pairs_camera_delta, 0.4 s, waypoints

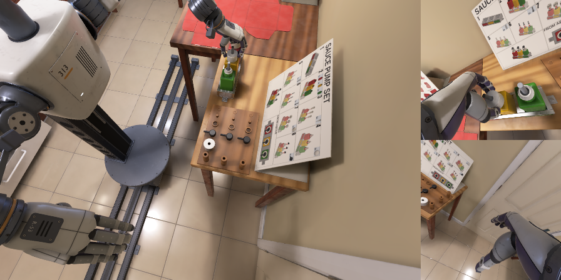R -215 162 409, 3 40 92, 97 20 -12, 96, tips 15 -12 123, 21 106 124, 4 106 125, -13 107 122, -28 104 102. L 88 -347 845, 4 41 91, -100 8 1, 39, tips 15 -19 125, 24 -73 125, 7 -73 126, -10 -40 66, -21 -39 60. Base. Camera 1626, -3 -40 -92

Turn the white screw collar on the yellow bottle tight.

R: position x=+0 y=+0 z=+0 thumb thumb_x=+0 thumb_y=+0 thumb_z=+0 | L: position x=+0 y=+1 z=+1 rotation rx=+1.0 ry=+7.4 rz=+17.7 grip=-18 thumb thumb_x=+2 thumb_y=-24 thumb_z=-5 index index_x=-1 index_y=+10 index_z=-2 middle middle_x=-1 middle_y=+11 middle_z=-3 ring ring_x=+0 ring_y=+0 ring_z=-3 little little_x=+1 little_y=+0 little_z=-3 | base forward=+0 left=+0 turn_left=+0.0
